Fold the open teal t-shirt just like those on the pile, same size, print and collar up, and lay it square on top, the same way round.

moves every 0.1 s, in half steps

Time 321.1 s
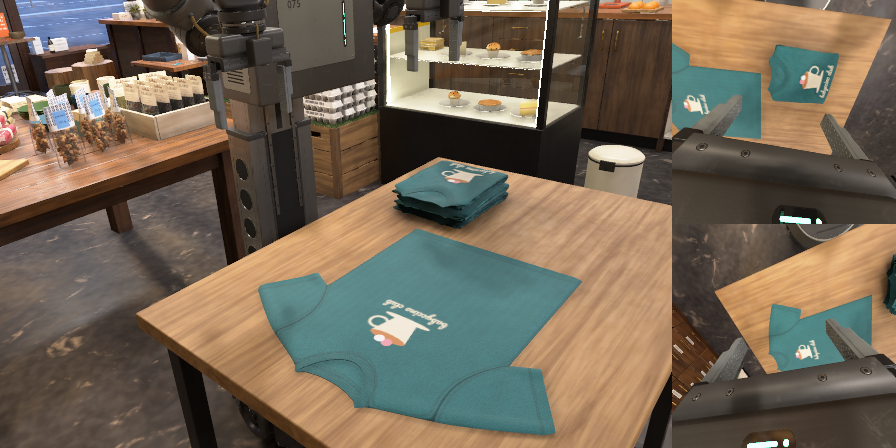C526 R464556462500600500576500565110e406465475 L543549517500600500576500565110e552450578

hold
B500500494
B500500479
R498500501 B500500462
B500500454
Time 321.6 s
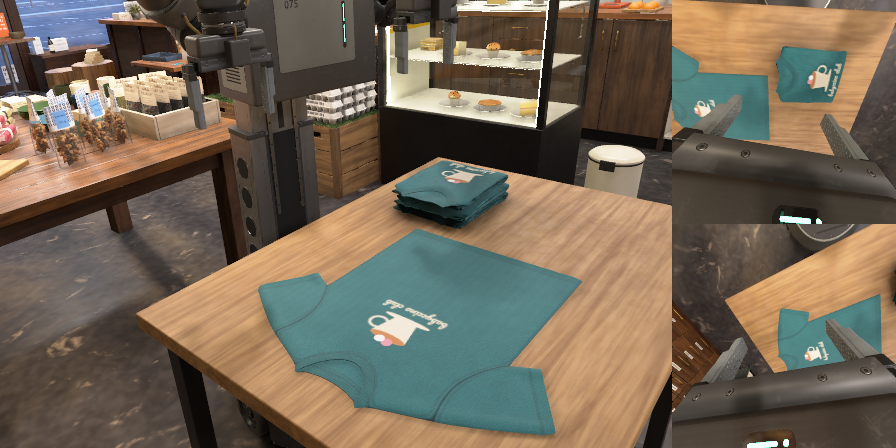C526 R454555463500600500581500559110e399465479 L537549511500600500581500559110e550450573

R493500499 L493498499 B500500459
B500500476
L505500502
R510498502
hold
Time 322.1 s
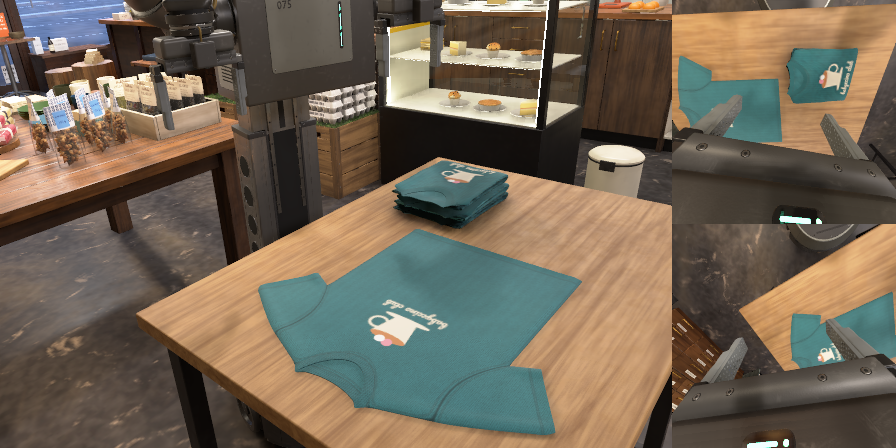C526 R445555464500600500584500554110e388465485 L531549507500600500584500554110e548450567

hold
hold
hold
hold
hold
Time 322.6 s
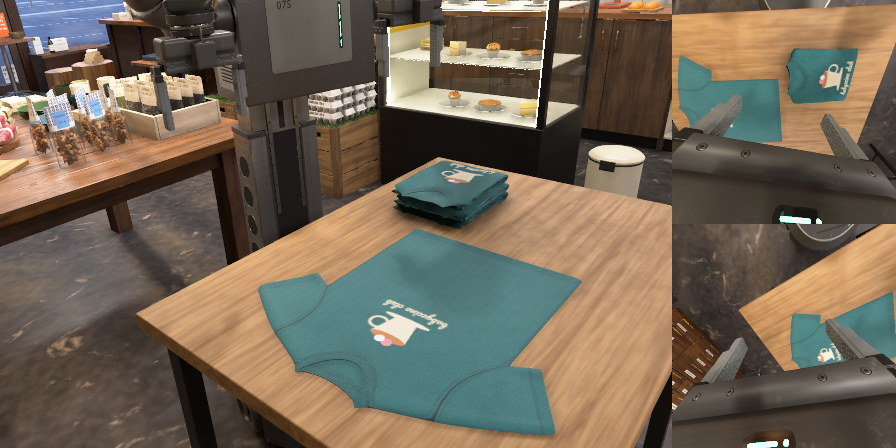C526 R445556463500600500584500554110e389465485 L531549507500600500584500554110e548450567

hold
R502498499
R504496498500498496500
R512494497500494489500
R522488495498492486500
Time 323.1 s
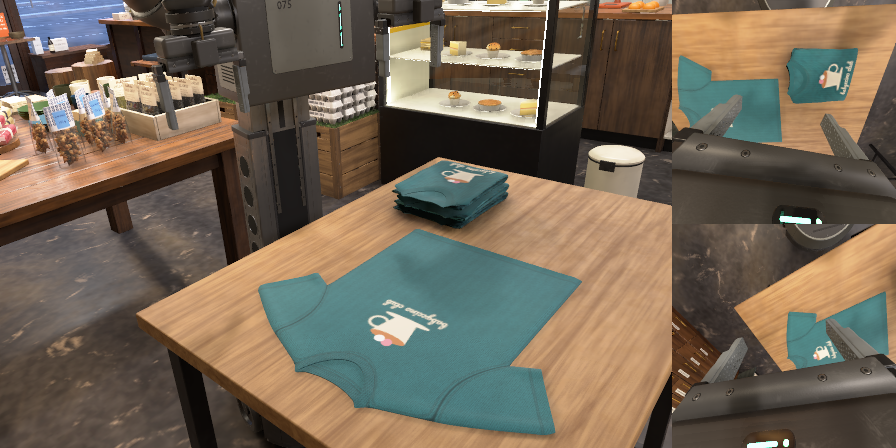C526 R447555463504600500583496556110e388466485 L531549507500600500584500554110e548450567

R529482492498488481500
R535476490496486476500e464524498
R538470488496482469500e454532498
R539460485494480466500e450536500
R539450479490480461500
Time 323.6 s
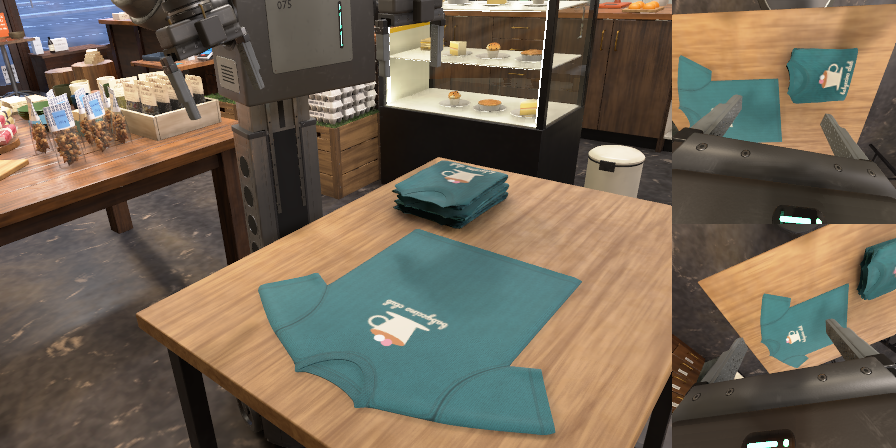C526 R455548460526597499572482567110e379472485 L531549507500600500584500554110e548450567

R531442471486482458500
R514440461485486459500
R481446445482492464500
R444468430485500470500e423562524
R418494426488508477500e426564530
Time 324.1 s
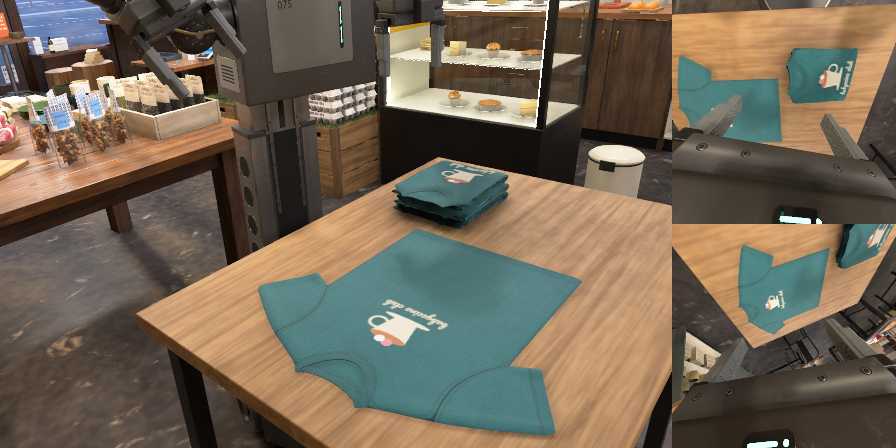C526 R452535446557581489557470576110e361484489 L531549507500600500584500554110e548450567

R407518429493512483500e436564527
R405534436496512486500e443570524
R410550443497510488500e450578519
R417566448499508487500e457582516
R427580457499504487500e469588509
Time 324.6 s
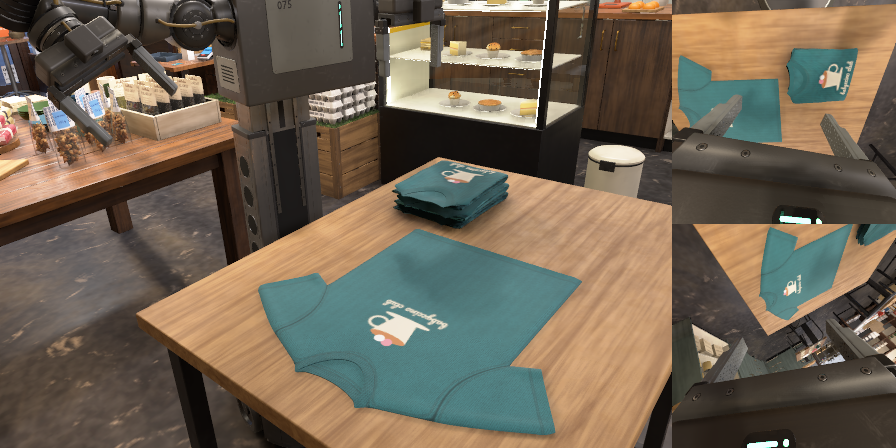C526 R429546431567572482559464573110e347503495 L531549507500600500584500554110e548450567

R443594463502500488500e478592500
R462606473502496488500e491600493
R484614478502492490500e503602486
R511616485501486491500e519602474
R532620493499480492500e531594470
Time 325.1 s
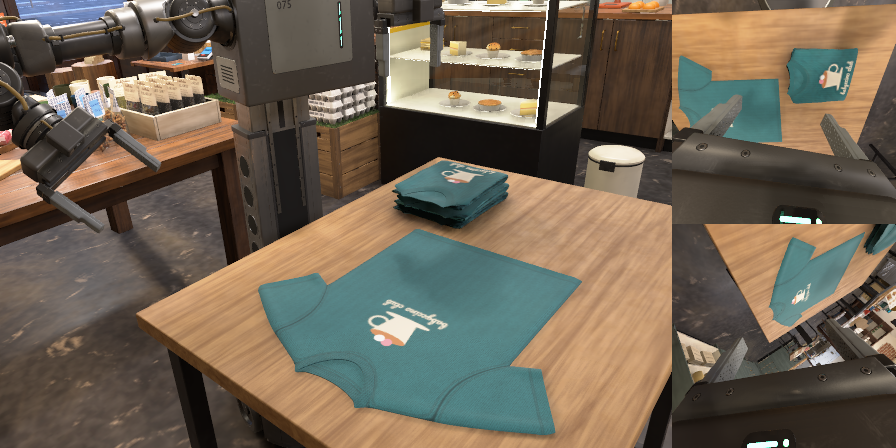C526 R424574425575565488549458577110e346529492 L531549507500600500584500554110e548450567

R556616498497476493500e545588457
R574610505496472495500e557578454
R589600510495466498500e572566445
R600592516491462499500e583554439
R607578517487458501500e591538439
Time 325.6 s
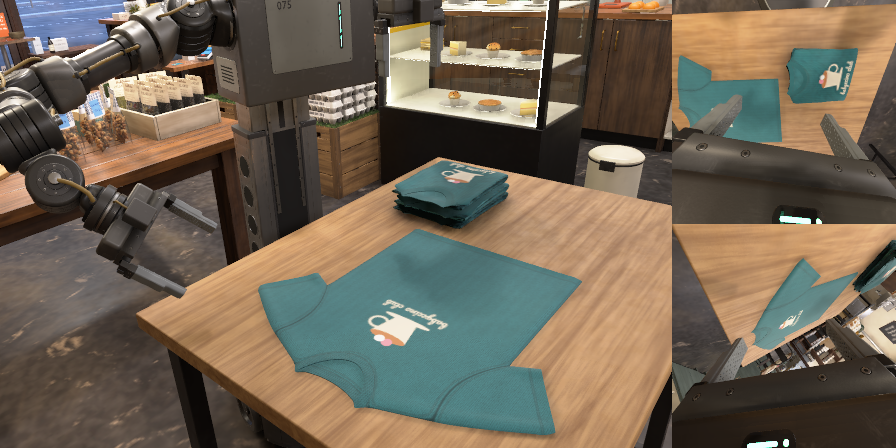C526 R442598427578562505526460588110e361548480 L531549507500600500584500554110e548450567

R608566519484456504500e598520439
R605552516479454507500e603508441
R600542514476454510500e605494444
R591530509474454511500e606480448
R579518501471452514500e609464454
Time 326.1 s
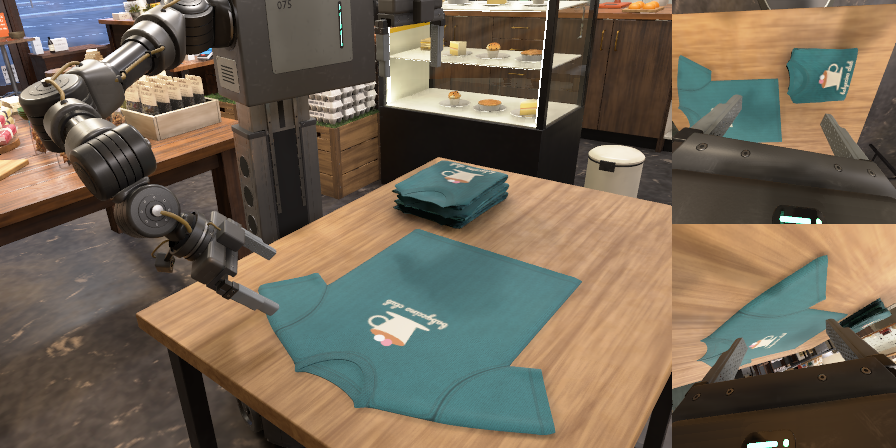C526 R470611430566570525486479597110e387549465 L531549507500600500584500554110e548450567

R567506493468452516500e606454459
R554500488468456518500e601448466
R539500485472460521500e597444474
R525504483473464524500e592448482
R514506481476468525500e585454490
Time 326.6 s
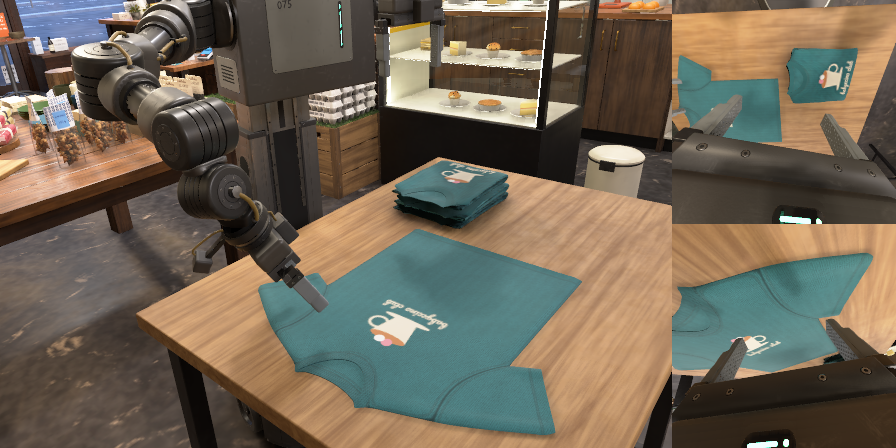C526 R481612427546585526455496589110e413536457 L531549507500600500584500554110e548450567

R505508481478472525500e577458493
R501502476481474526500e574460499 Le500500500
R496496471480476524500e570462501
R493488468480480524500e561466505
R492478466481482521500e554464505
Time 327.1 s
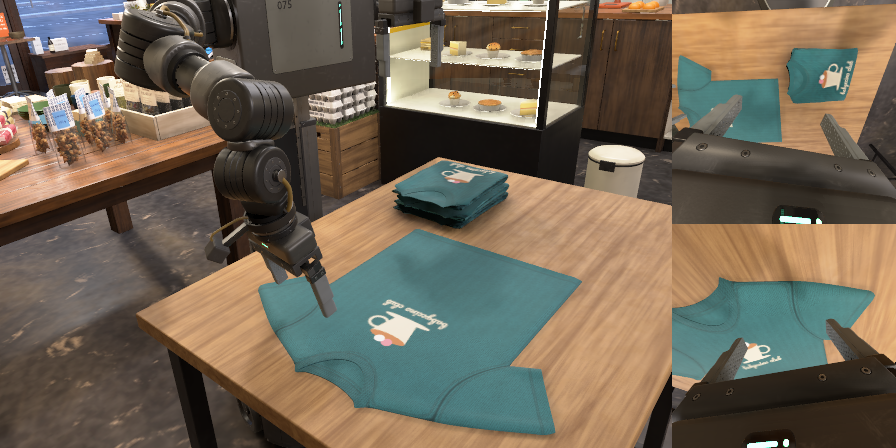C526 R481612420519597516436500577110e431526457 L531549507500600500584500554110e548450567

R492476466482484519500e549468507
R492474466484486518500e547468508
R493472468483488516500e538474512
R495472472486490513500e531478511
R494474476489492511500
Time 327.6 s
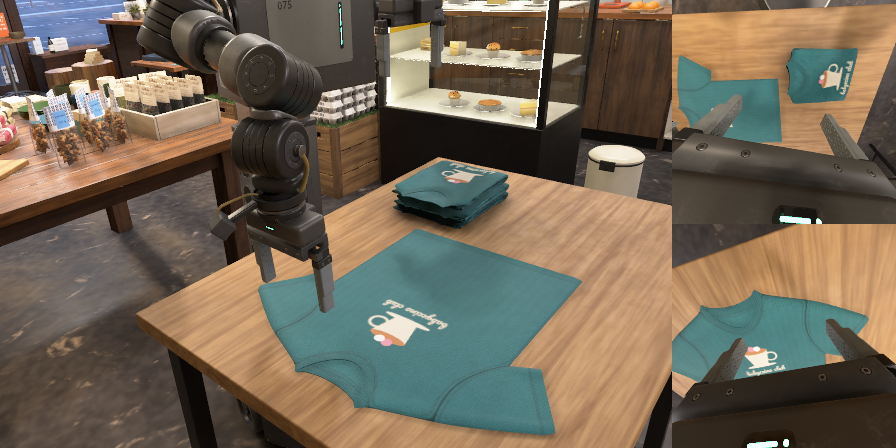C526 R479605412504600504427500569110e442519459 L531549507500600500584500554110e548450567

R496478480491494508500
R496484486492496508500
R499490492
hold
hold
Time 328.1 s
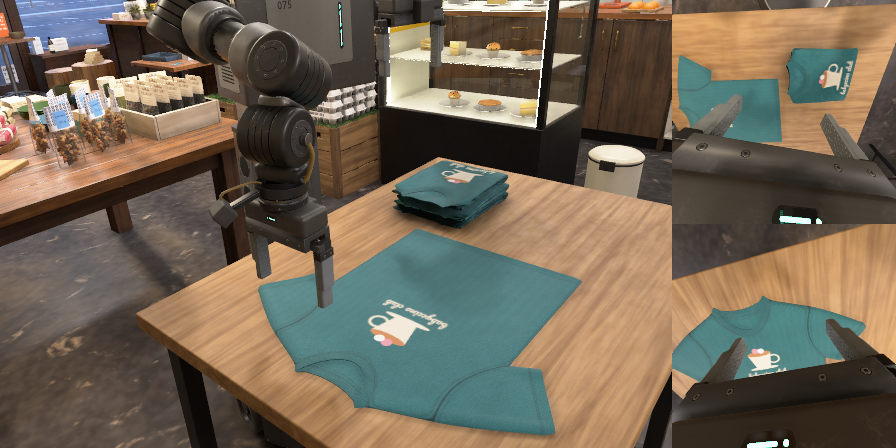C526 R478602409500600500426500567110e446517460 L531549507500600500584500554110e548450567

hold
L501506497500494500500
L504514494500486500495
L505520491500480500500
L507524491500478500492
L506524489500476500500
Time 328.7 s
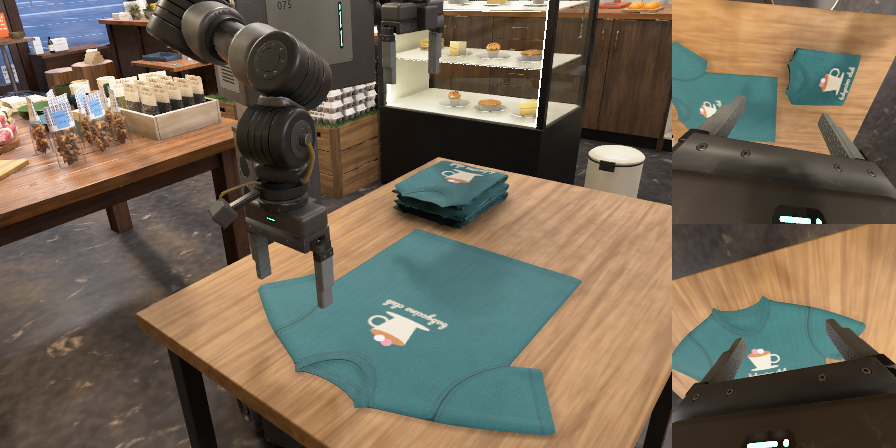C526 R478602409500600501426500567110e446517460 L532553505500600500577500564102e549453564

L506526489500474500497
L506528489500472500500
L507528486500470500496e518526477
L509530485500468500500e528532473
L509532485500468500496e531538471
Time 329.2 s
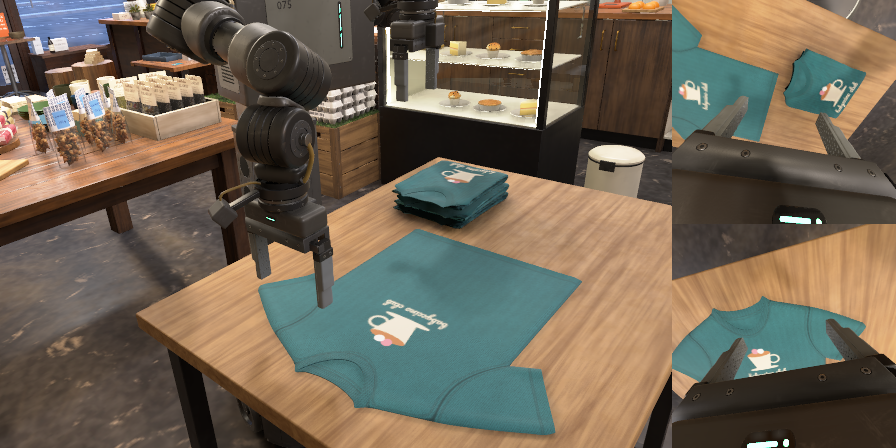C526 R478602409500600500426500567110e446517460 L534560502500600501558500581095e553459558

L509534485500466500500e526536474
L509536485500466500496
L508536483499464498500
L508536483499464498495
L508536483500464500500
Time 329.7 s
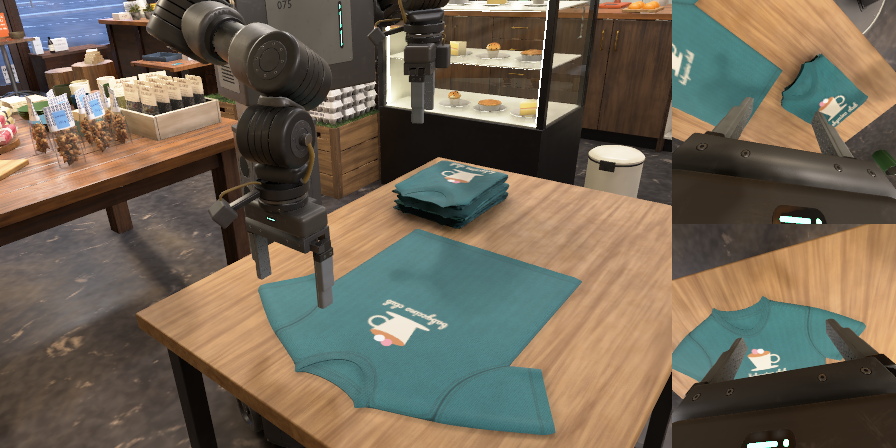C526 R478602409500600500426500567110e446517460 L536569498500600500531500595082e557468551

L510538483500462500496
L510538483498462501500e518542477
L508538483497462499495e523546477
L509536485500462500500e518546477
L510536483500464500496
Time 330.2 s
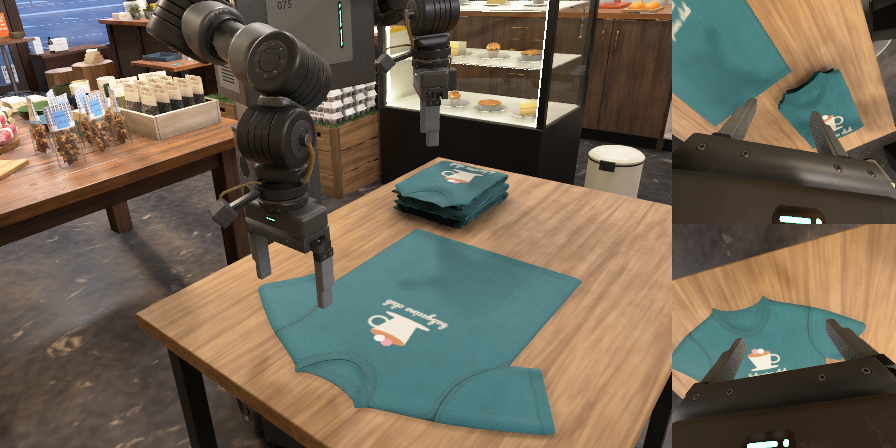C526 R478602409500600500426500567110e446517460 L538578494500600500501500600073e562478545

L510536483500464500500
L508536483499464498496
L509536485500464500500
L509536485500464500496
L509534485500466500500
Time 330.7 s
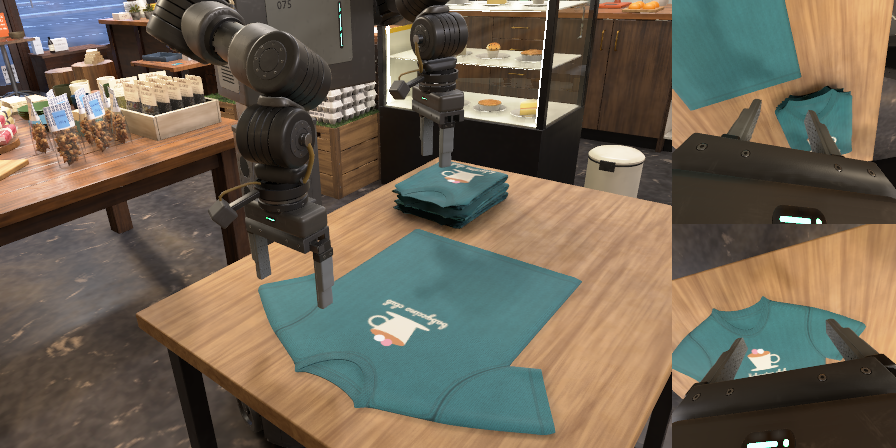C526 R478602409500600500426500567110e446517460 L541588489500600501466499594061e563488541

L506534484499468498497
L506532484499468498500
L507530486498468501497
L508528488498472501500
L508526488500474500497
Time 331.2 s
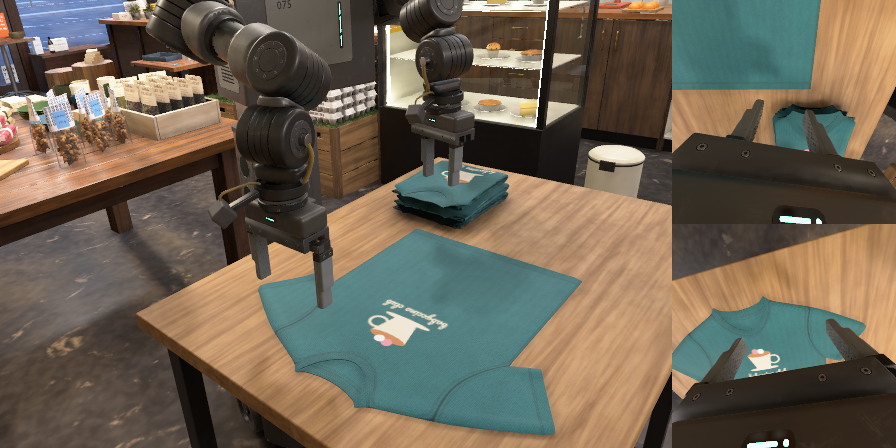C526 R478602409500600501426500567110e446517460 L542596486500600500441500581055e564496538

L506524489500476500500
L505522491500476500500
L505520491500478500500
L506518493500482500500
L502510495499490498500
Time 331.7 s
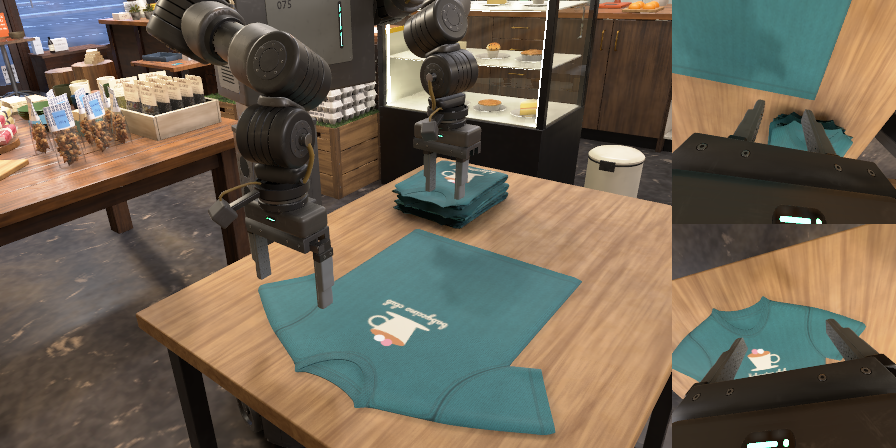C526 R478602409500600501426500567110e446517460 L544601483500600500427499569052e564503536

L501504497499496498497
L500500500500500500497
L500500500500500500497
hold
hold
hold
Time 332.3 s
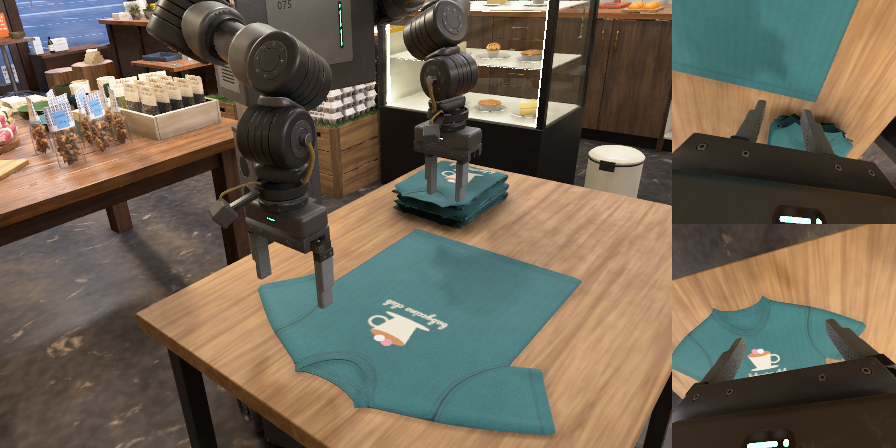C526 R478602409500600501426500567110e446517460 L544602483500600500425500567049e563503535

R500508500498500501494 L499508503
R500516500498500501485 L499516503
R498524501 L500524500
R498528501500500500491 L501528497
R498534501 L500532500
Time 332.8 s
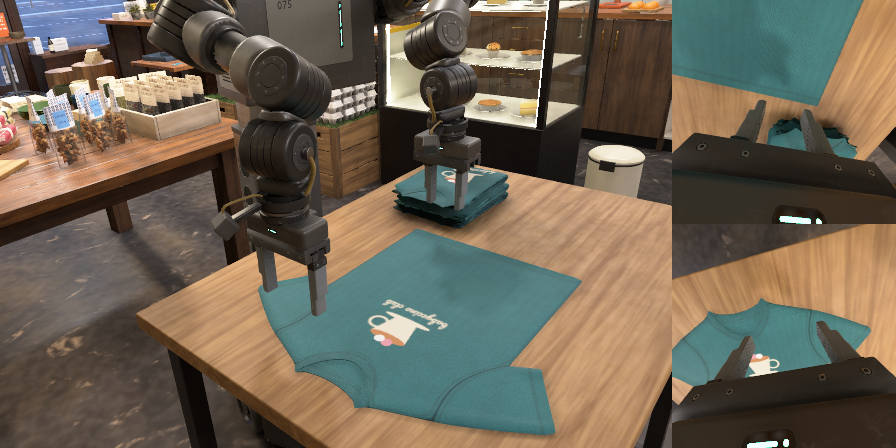C526 R478607409500600500426500567086e445520460 L544607482500600500425500567049e563506534

R500536500500500500489 L501536502
R501536502 L501538502e509542496
R499538503500500500490 L500538500e512548497
R500536500 L501538502
R500536500500500500491 L500536500
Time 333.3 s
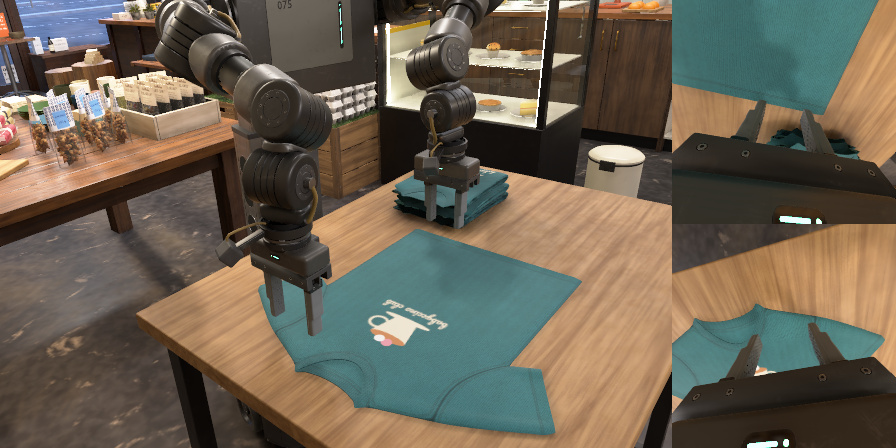C526 R478616409500600500426500567065e447526460 L544616483500600500425500566049e564516533

R498534501 L498532501
R499532503500498500494 L500530500
R501526502 L500528500
R501522502500500500500 L500522500
R500516500 L500516500
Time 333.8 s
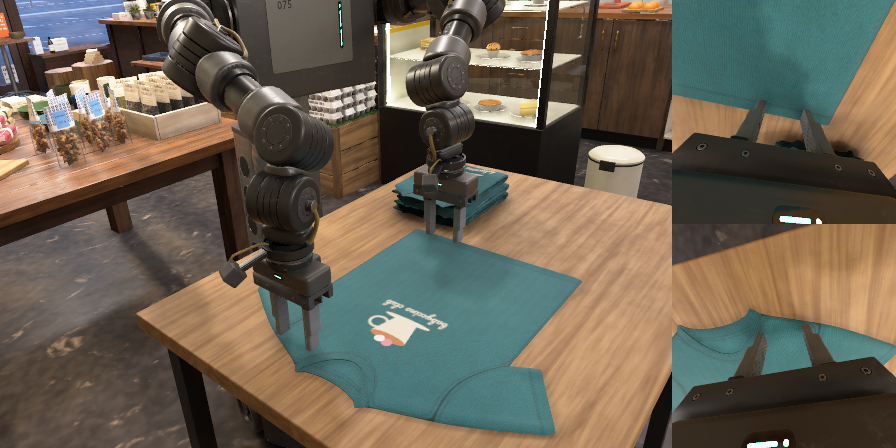C526 R478624410500600500425500567050e448532460 L544624483500600500425500567049e563522532

R500512500 L500512500
R500510500 L500510500e506520499
R498510501 L500508500e507522501
R500508500 L501510502e503514501
R500508500 L501508502e501508497
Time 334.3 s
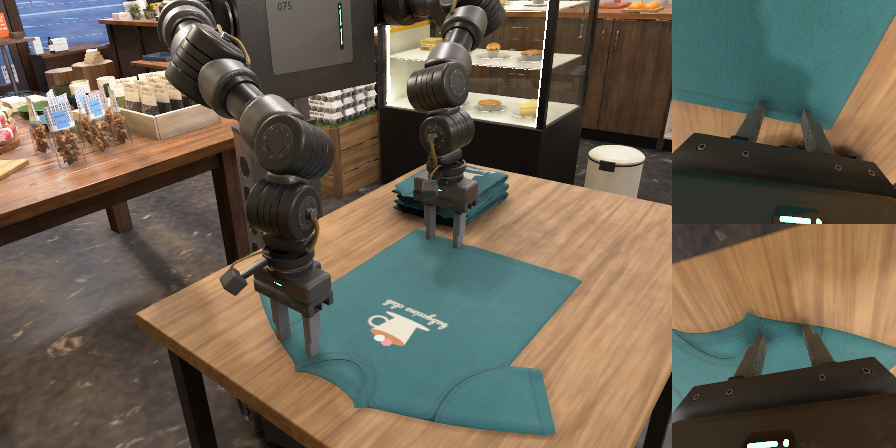C526 R478626409500600500425500567050e449534461 L544626483500600500425500567049e564526533

L501506502e500506500
Le500504500
hold
hold
hold
R500504500500500500495 L501506502500500500496
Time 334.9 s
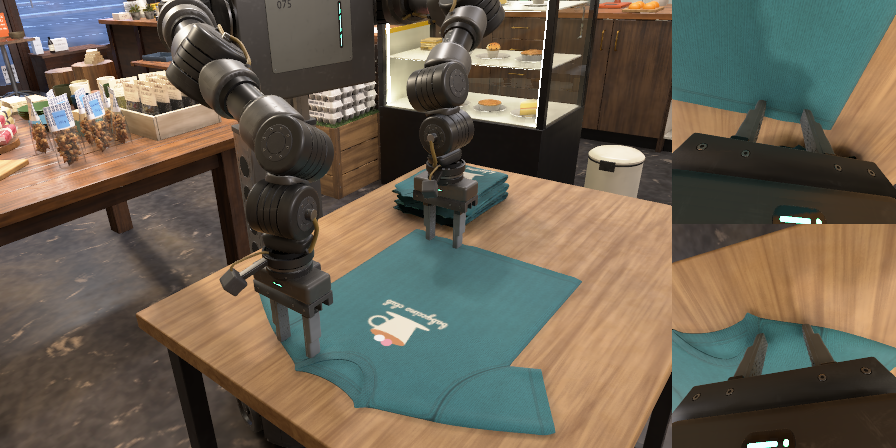C526 R478627409500600500425500567050e449534461 L544626483500600500425500567049e564526533

L500504500
hold
hold
hold
R500502500500500500495 L502504499500500500495
hold
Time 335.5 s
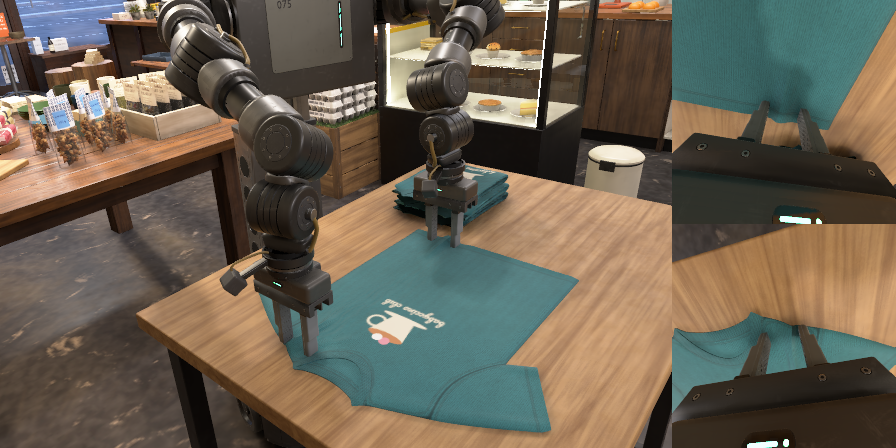C526 R478627410500600500425500567040e449534461 L544626483500600500425500567040e564526533

hold
hold
R500504500501500502495 L501504502500500500495
hold
hold
